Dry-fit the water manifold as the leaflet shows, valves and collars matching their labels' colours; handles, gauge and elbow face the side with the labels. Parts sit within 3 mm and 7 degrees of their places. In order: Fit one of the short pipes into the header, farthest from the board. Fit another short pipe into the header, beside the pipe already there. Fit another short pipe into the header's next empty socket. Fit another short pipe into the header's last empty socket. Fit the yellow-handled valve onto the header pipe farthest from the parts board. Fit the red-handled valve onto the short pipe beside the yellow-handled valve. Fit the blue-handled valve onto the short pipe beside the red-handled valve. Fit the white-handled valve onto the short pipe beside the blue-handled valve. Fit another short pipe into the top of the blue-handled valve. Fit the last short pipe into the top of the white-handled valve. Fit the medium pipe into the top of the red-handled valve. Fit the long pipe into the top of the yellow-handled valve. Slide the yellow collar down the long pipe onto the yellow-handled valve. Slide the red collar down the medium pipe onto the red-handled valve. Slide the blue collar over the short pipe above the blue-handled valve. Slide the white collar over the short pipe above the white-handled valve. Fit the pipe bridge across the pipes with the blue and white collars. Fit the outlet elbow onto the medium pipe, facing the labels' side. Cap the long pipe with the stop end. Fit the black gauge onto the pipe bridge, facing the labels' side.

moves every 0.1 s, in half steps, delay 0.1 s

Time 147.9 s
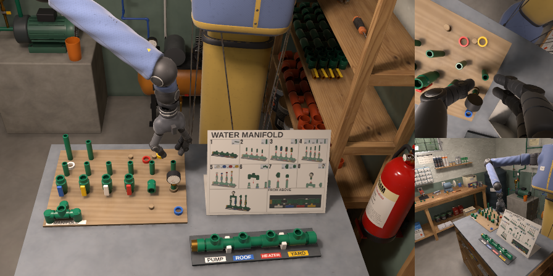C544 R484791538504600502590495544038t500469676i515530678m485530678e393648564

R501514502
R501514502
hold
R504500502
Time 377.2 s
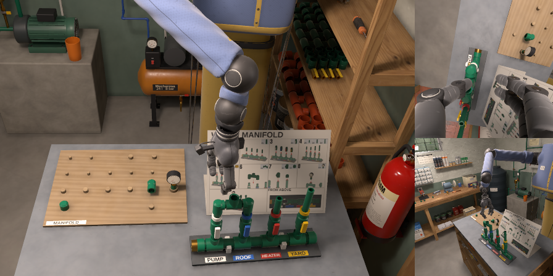C544 R522747467498600504471496596048t500464677i515535678m485535678e451618534

R438550561500464500500
R438552561500466500500
R439554560500466500500
R438556561500466500500e447514521
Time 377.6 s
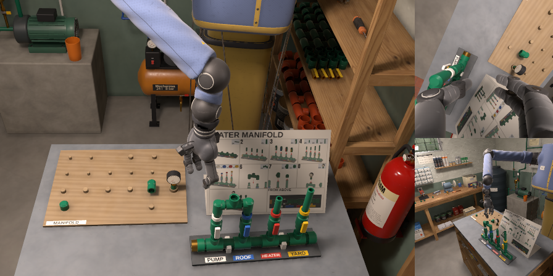C544 R508758480498600503447496585048t500464677i515535678m485535678e436620539

R439554560500466500500
R440554562500464500500e442538525
R440554562502466499500e429556531
R438556561502466499500e435552532
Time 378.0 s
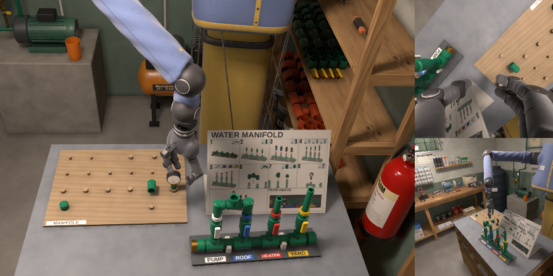C544 R493771493497600502426496567048t500464677i515535678m485535678e423624545

R440556557500466500500e429566538
R442558558500466500500e417586549
R441558556500466500500e432574546
R446558553498472501500e445556540
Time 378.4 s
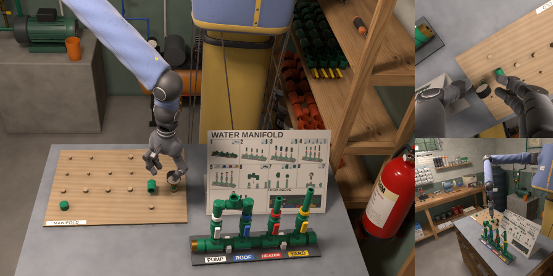C544 R479784506497600502411497545048t500464677i515535678m485535678e406638554

R458552545500482500500
R471540532500490500500e467548529
R483534518e475548524
R492516510e489524509
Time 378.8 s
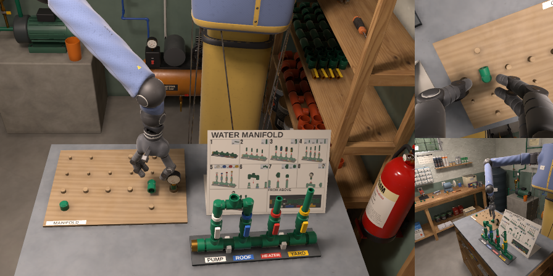C544 R469796515497600501405497530048t500464677i515535678m485535678e396648561

hold
hold
R503494501
R502502503t500504500i500496500m500496500
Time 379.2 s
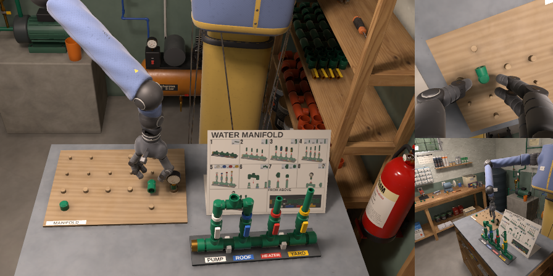C544 R468798516497600501405497530048t500464677i515535678m485535678e395651563

R503514501t500505500m500495500
R503526501t500505500i500495500m500495500
R504536502t500501500i500499500m500499500
R504540502t500506498i500495499m500495499
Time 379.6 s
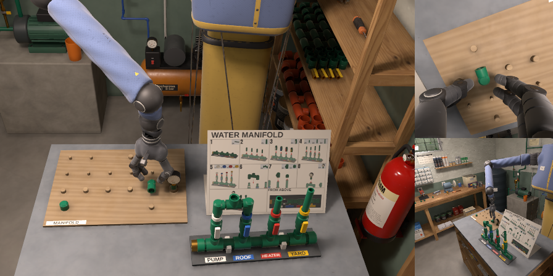C544 R468802516497600501405497530040t500468677i515531678m485531678e396653562

R504538502t500501500i500498500m500498500
R504534502t500506499i500496499m500496499
R503524501t500498501i500501501m500501501
R501514502t500499501i500501501
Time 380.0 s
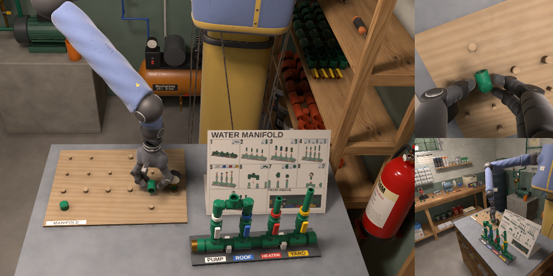C544 R468811516497600501405497530034t500471676i515528677m485528678e398659561

R501504502i500501501
hold
hold
Rt500505500i500495500m500495500
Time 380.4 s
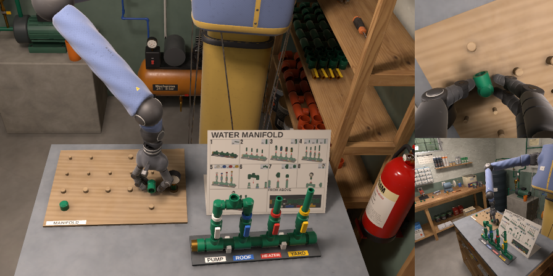C544 R468813516497600501405497530036t500470677i515529678m485529679e398660561

Rt500506500m500494500
Ri500495500m500494500
Rt500501500i500499500m500498500
Rt500507498i500495499m500494498
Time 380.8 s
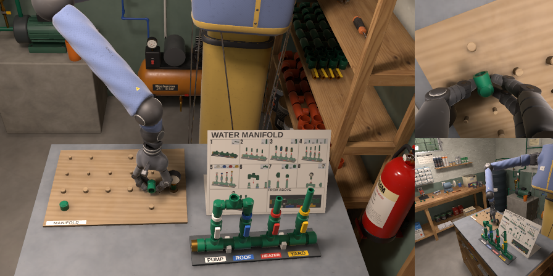C544 R468813516497600501405497530025t500476677i515524678m485523679e398660561

Rt500502500i500497500m500497500
Rt500506498i500496498m500495498
Rt500509497i500493498m500492498
R501496502
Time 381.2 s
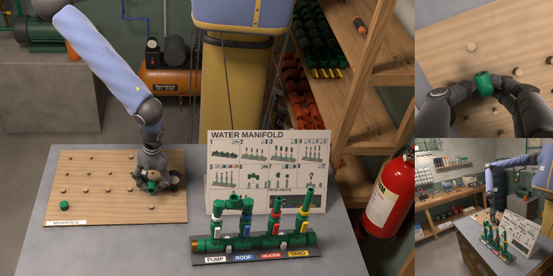C544 R468813516497600501405497530021t500478676i515522678m485521678e398660561

R501490502
R502482503
R504472502t500507498i500495499m500494498
R503466501
